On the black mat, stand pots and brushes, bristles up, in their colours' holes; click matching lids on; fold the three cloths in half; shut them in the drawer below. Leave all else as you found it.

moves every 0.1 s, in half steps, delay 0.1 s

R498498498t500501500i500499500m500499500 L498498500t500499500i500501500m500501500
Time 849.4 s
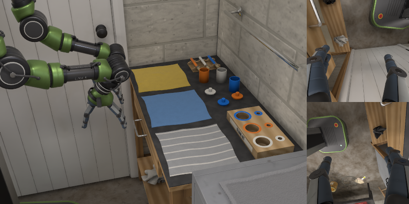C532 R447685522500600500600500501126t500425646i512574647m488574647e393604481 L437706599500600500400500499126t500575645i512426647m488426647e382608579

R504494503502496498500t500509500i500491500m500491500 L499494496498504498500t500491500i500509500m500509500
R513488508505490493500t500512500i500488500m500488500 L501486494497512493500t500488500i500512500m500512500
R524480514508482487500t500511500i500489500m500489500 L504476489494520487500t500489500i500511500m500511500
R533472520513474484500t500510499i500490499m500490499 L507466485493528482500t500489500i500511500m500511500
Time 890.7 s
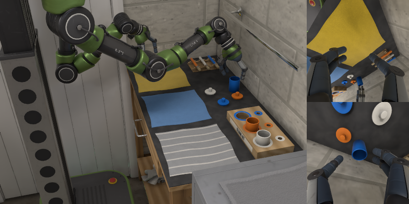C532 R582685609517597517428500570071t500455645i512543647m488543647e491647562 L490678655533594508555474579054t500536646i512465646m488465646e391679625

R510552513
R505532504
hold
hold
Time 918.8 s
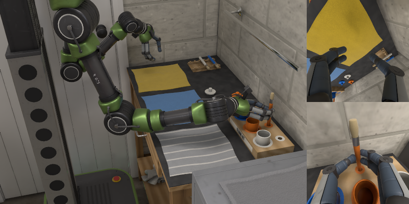C532 R599683530595530508508500400007t500488645i512512646m488512646e462677520 L495678658533594508555474579054t500536646i512465646m488465646e396679628

R498512499
R498512499
R498512499
R499512502
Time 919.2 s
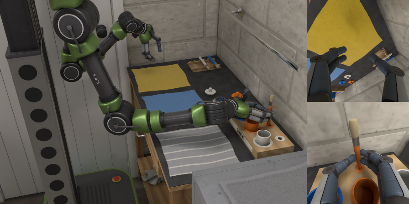C532 R599685530595530508508500400007t500488645i512512646m488512646e462677520 L495678658533594508555474579054t500536646i512465646m488465646e396679628

R499512502
R497510501
hold
hold
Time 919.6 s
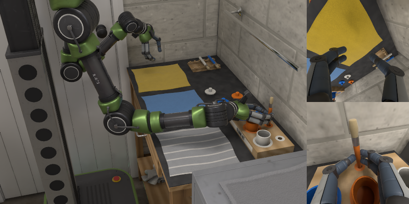C532 R599687530595530508508500400007t500488645i512512646m488512647e462677520 L495678658533594508555474579054t500536646i512465646m488465646e396679628

hold
Rt500507498i500493497m500494498
Rt500502499i500497499m500498499
Rt500499500i500501500m500501500
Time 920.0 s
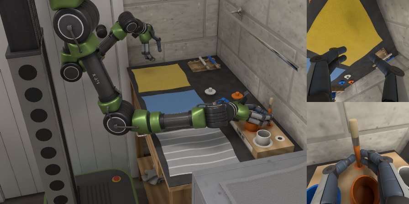C532 R599687530595530508508500400008t500487645i512512646m488512647e462677520 L495678658533594508555474579054t500536646i512465646m488465646e396679628

Rt500498500i500502500m500502500
Rt500497500i500504500m500504500
Rt500496500i500504500m500505500
Rt500493500i500507500m500507500
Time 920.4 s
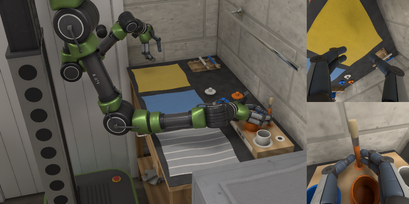C532 R599687530595530508508500400013t500484646i512515647m488515647e462677520 L495678658533594508555474579054t500536646i512465646m488465646e396679628

Rm500506500
hold
Rt500498500
hold
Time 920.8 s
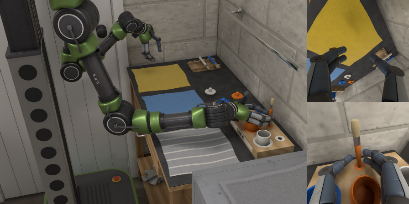C532 R599687530595530508508500400025t500479646i512521647m488521647e462677520 L495678658533594508555474579054t500536646i512465646m488465646e396679628

hold
hold
R481484499
R465468500
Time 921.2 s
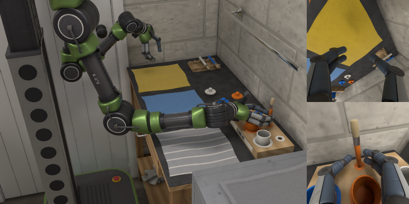C532 R599687530595530508508500400026t500478646i512521647m488521647e462677520 L495678658533594508555474579054t500536646i512465646m488465646e396679628

R448452511507500499500
R443444528515500495500
R450448553525502493500
R461458572532502492500
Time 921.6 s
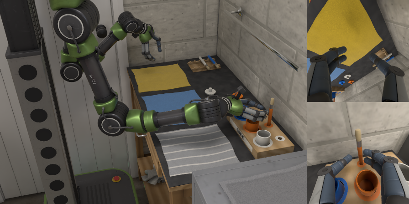C532 R592681531595529509508503400026t500478646i512521647m488521647e456678521 L495678658533594508555474579054t500536646i512465646m488465646e396679628

R471468585538502492500
R473474589539502495500
R473476589540502497500
R471480590541500500500
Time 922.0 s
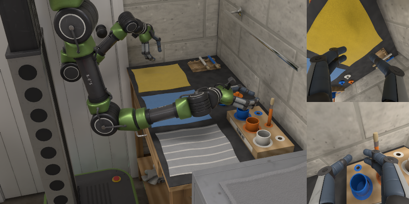C532 R586674547596523513507526404026t500478646i512521647m488521647e447680524 L495678658533594508555474579054t500536646i512465646m488465646e396679628

R473484590540500502500
R472492592541498506500
R472498592539498510500
R472502592538498512500
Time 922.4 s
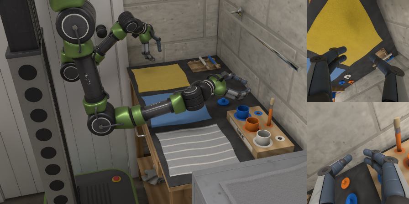C532 R581672562596522518506548413026t500478646i512521647m488521647e444680525 L495678658533594508555474579054t500536646i512465646m488465646e396679628

R472506592538500514500
R473506590537500516500
R473506590535500519500
R473504590535498521500
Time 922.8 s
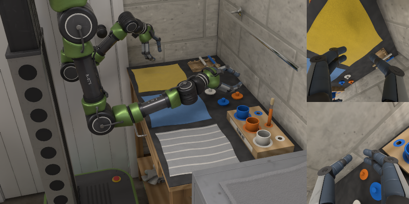C532 R578673577594525523502565424026t500478646i512521647m488521647e443680525 L495678658533594508555474579054t500536646i512465646m488465646e396679628

R472504592534498523500
R475504591534498523500
R475504591531500524500
R473504589529500525500
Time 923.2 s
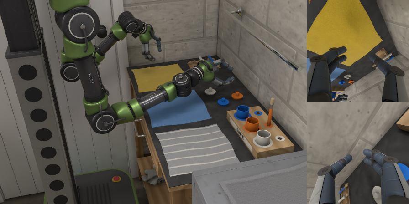C532 R573674594590532530491580441026t500478646i512521647m488521647e445680528 L495678658533594508555474579054t500536646i512465646m488465646e396679628

R475504579525500523500
R481504566521500522500
R483502556518500519500
R482502558517500520500
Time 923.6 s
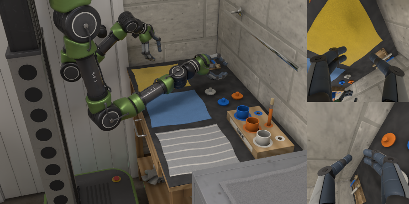C532 R569675607585539534481585451026t500478646i512521647m488521647e447679531 L495678658533594508555474579054t500536646i512465646m488465646e396679628

R479502569520500526500
R477504579520500530500
R474506587521500533500
R474506587520500535500
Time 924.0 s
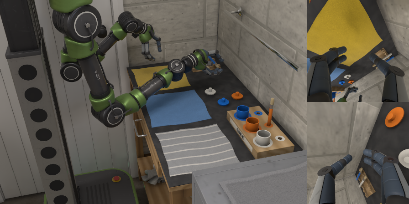C532 R566676620579548540466587463026t500478646i512521647m488521647e452678537 L495678658533594508555474579054t500536646i512465646m488465646e396679628

R474504587519500536500
R476506588517500537500
R476506588514500539500
R479506585512502538500
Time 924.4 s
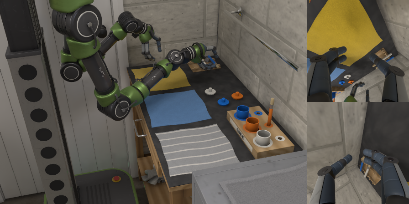C532 R562677635567558545448581472026t500478646i512521647m488521647e457676545 L495678658533594508555474579054t500536646i512465646m488465646e396679628

R480508583510502539500
R484512580507502540500
R487514577504502541500
R490518574500504541500
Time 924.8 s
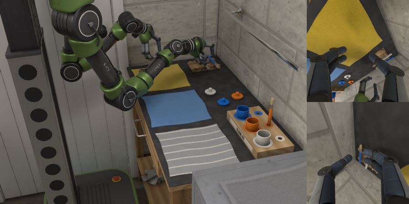C532 R558680650553570548431568477026t500478646i512521647m488521647e463671555 L495678658533594508555474579054t500536646i512465646m488465646e396679628

R492520570498504540500
R494520567494504539500
R495518563492504540500
R495516559490504539500
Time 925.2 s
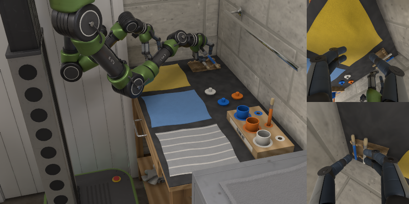C532 R557684662536581546416549478026t500478646i512521647m488521647e471662567 L495678659533594508555474579054t500536646i512465646m488465646e396679628

R496514555488504538500
R497514549484504537500
R497512542481504535500
R498522536483504530500
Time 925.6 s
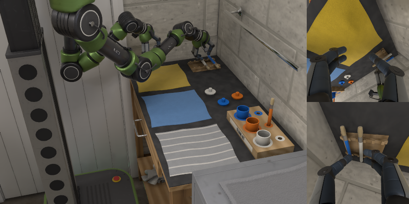C532 R556687671520590540407530478026t500478646i512521647m488521647e477653576 L495678659533594508555474579054t500536646i512465646m488465646e396679628

R500542530487502521500
R502554520
R501550509498500506500
R499536502
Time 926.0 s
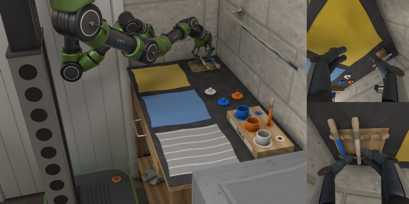C532 R556695677507595531404514477026t500478646i512521647m488521647e484638586 L495678659533594508555474579054t500536646i512465646m488465646e396679628

R499524497
R499514497
R499506497
hold
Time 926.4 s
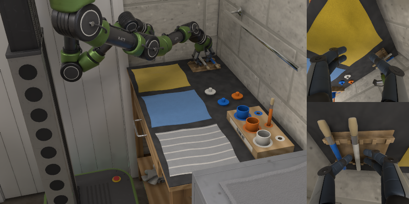C532 R556699677506595531404513477026t500478646i512521647m488521647e484637587 L495678658533594508555474579054t500536646i512465646m488465646e396679628

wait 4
R500498496
hold
hold
R498496495
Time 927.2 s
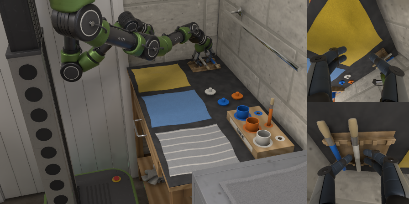C532 R557700677506595532404514477026t500478646i512521647m488521647e485637587 L495678659533594508555474579054t500536646i512465646m488465646e396679628

hold
hold
hold
R500498500t500505500i500495500m500495500
R502498501
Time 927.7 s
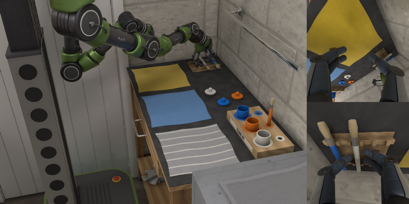C532 R557700677506595532404514477026t500478646i512521647m488521647e484637587 L495678659533594508555474579054t500536646i512465646m488465646e396679628

Rt500505500i500495500m500495500
Rt500505500i500495500m500495500
Rt500505500i500495500m500495500
R499498497t500505500i500495500m500495500
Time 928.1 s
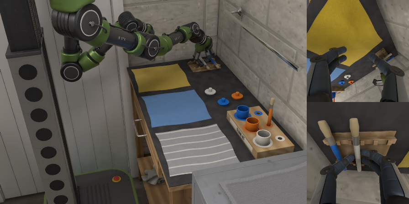C532 R557700677506595532404514477014t500484646i512515647m488515647e485636587 L495678659533594508555474579054t500536646i512465646m488465646e396679628

Rt500505500i500495500m500495500
Rt500501500i500499500m500495500
Rt500504498i500496499m500497499
Rt500508496i500493497m500494497
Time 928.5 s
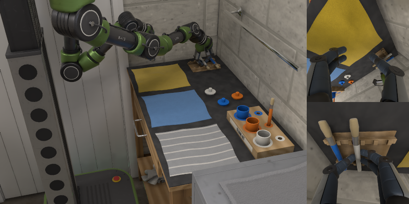C532 R557699677506595532404514477009t500486646i512513647m488512648e485636587 L495678658533594508555474579054t500536646i512465646m488465646e396679628

Rt500512494i500491496m500492496
Rt500511495
Rt500511496
Ri500490496
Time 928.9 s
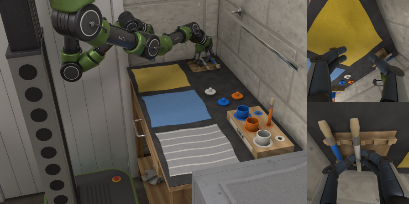C532 R557700677506595532404514477007t500488645i512513647m488512647e485636587 L495678659533594508555474579054t500536646i512465646m488465646e396679628

hold
hold
R497476497
R499454493501500498500
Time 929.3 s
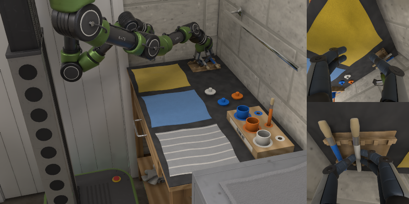C532 R557700677506595532404514477007t500488645i512512647m488512647e485636587 L495678659533594508555474579054t500536646i512465646m488465646e396679628

R500438485506500492500
R500436474511498485500
R500450463515498476500
R500464459519496471500
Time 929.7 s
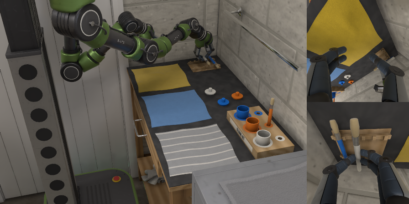C532 R557691675510594534404518478007t500488645i512512647m488512647e482643583 L495678659533594508555474579054t500536646i512465646m488465646e396679628

R499474452518496467500
R498474447517496466500
R499472441516496463500
R501470435514496462500
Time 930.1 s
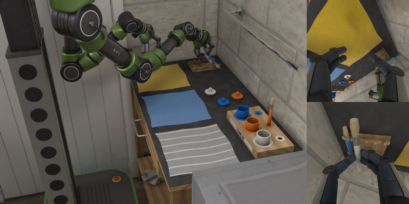C532 R558685667527585545411540479007t500488645i512512647m488512647e473660570 L495678658533594508556474579054t500536646i512465646m488465646e396679628

R502470427510498461500
R504470424506498459500
R506474420504498460500
R510478415501498461500
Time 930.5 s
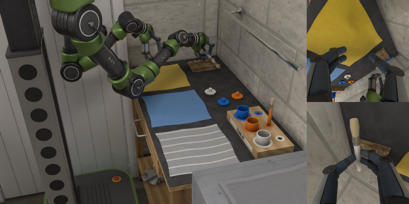C532 R559680657543576549421558480007t500488645i512512647m488512647e467667561 L495678658533594508556474579054t500536646i512465646m488465646e396679628

R512482410497500460500
R514484406495500461500
R514486404490500461500
R515486402490500461500
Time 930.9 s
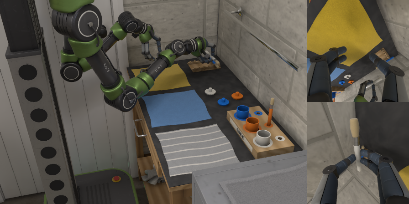C532 R562677640561563549439576478007t500488645i512512647m488512647e459675546 L495678658533594508555474579054t500536646i512465646m488465646e396679628

R516488400488502462500
R516488400485502463500
R519488399482502464500
R519488399482502464500
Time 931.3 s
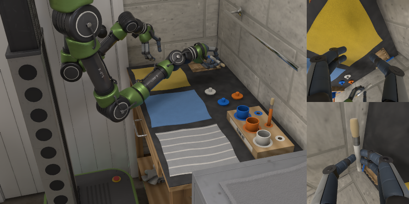C532 R565674623574552544456586472007t500488645i512512647m488512647e452678537 L495678658533594508555474579054t500536646i512465646m488465646e396679628

R519488397480502465500
R518488397477504467500
R518484397476504468500
R518484397476504470500
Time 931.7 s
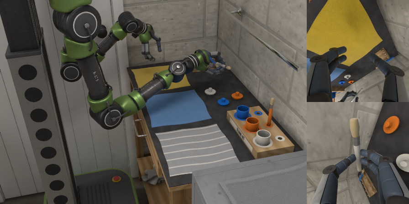C532 R569672606584541537474589462007t500488645i512512647m488512647e446680530 L495678658533594508555474579054t500536646i512465646m488465646e396679628

R519484397473504471500
R519486397473504471500
R519486397470504472500
R518486397470506474500
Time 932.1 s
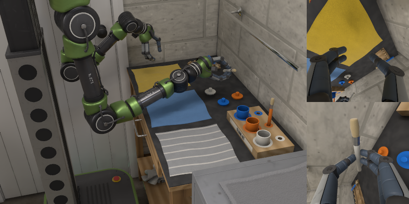C532 R572670588590531530488585449007t500488645i512512647m488512647e442680526 L495678658533594508555474579054t500536646i512465646m488465646e396679628

R518486395469506476500
R519486397468506478500
R519486397467506480500
R519488397467506482500
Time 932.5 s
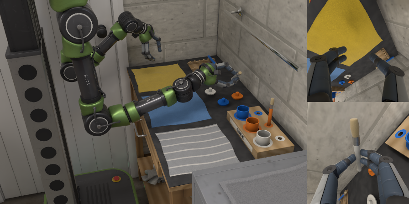C532 R576668570595522522498575434007t500488645i512512647m488512647e440680524 L495678658533594508555474579054t500536646i512465646m488465646e396679628

R520488396466506483500
R522490396463506484500
R522492396462506488500
R522496396461506490500
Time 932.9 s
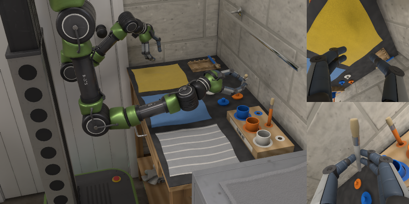C532 R579666555597517516502562421007t500488645i512512647m488512647e440680524 L495678658533594508555474579054t500536646i512465646m488465646e396679628

R523496395462506493500t500510496m500491496
R525496395461504494500
R526496396462504497500
R528498397461502501500
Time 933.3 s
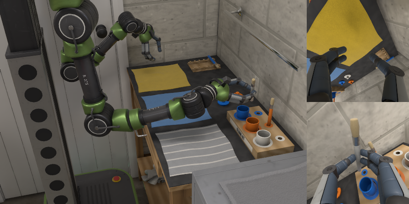C532 R584665534599514509502539408007t500488645i512512647m488512646e446680522 L495678658533594508555474579054t500536646i512465646m488465646e396679628

R536502400462500503500
R545506404461498505500
R557514416463496510500
R564522430466492514500
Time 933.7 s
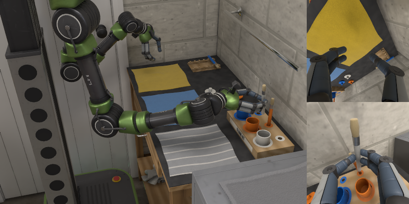C532 R591666517598517505502517402007t500488645i512512647m488512646e457678518 L495678658533594508555474579054t500536646i512465646m488465646e396679628

R562532450471490516500
R552540470478490517500
R535544484486492512500
R520542493492496508500
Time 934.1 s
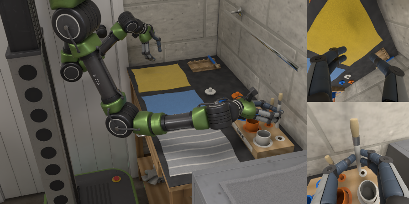C532 R601673509596527507507502400007t500488645i512512647m488512646e469674513 L495678658533594508555474579054t500536646i512465646m488465646e396679628

R507528499
hold
R497504501
hold
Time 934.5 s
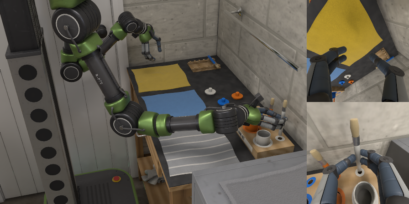C532 R603677509595529508508500400007t500488645i512512647m488512646e470674513 L495678658533594508555474579054t500536646i512465646m488465646e396679628

hold
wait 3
R499496502
R498496504
hold
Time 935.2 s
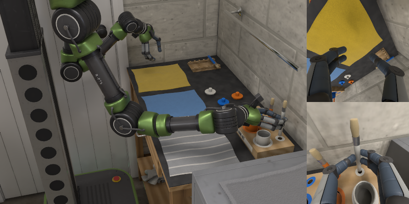C532 R603677509595529508508500400007t500488645i512512647m488512646e470674513 L495678658533594508555474579054t500536646i512465646m488465646e396679628

R497498503
hold
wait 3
R500500500
hold
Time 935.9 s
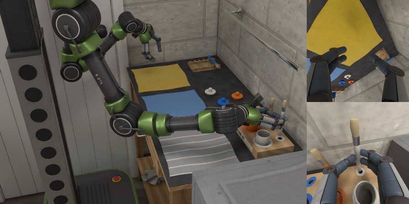C532 R603678509595529508508500400007t500488645i512512647m488512646e470674513 L495678658533594508555474579054t500536646i512465646m488465646e396679628

R500502500
R500504500
R500508500497500501500
R500508500
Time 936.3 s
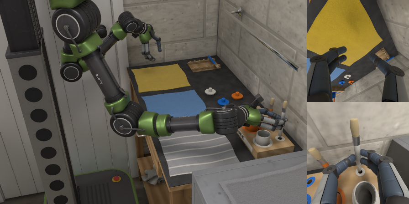C532 R604679509595529508508499400007t500488645i512512647m488512646e470674513 L495678658533594508555474579054t500536646i512465646m488465646e396679628

R498508499
R498506499
R498506499
R497508501
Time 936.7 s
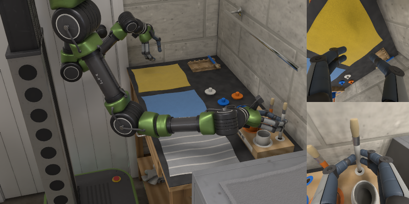C532 R604680509595530508508499400007t500488645i512512647m488512646e470674513 L495678658533594508555474579054t500536646i512465646m488465646e396679628

R497510501
R497510501
R497510501
R497512501
